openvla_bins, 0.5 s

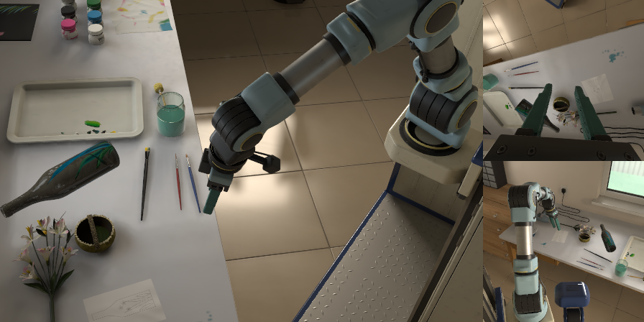R -58 70 1220, -22 53 82, -18 80 -57, 40. Camera 1923, 6 -69 -72

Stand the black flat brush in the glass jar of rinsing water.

75 117 187 127 166 189 127
